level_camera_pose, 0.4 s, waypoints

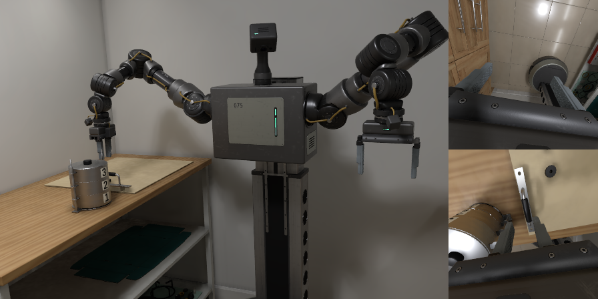R -499 364 1702, 0 100 0, 37 0 93, 36. L 382 286 1014, 0 100 0, -89 0 45, 110. Base. Camera 1368, -1 21 98, 100 4 0
R375591676500600500537500593036 L596571503500600500411500545110 B500500500

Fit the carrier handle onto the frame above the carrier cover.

R377611677500600500537500593036 L595571503500600500411500545110
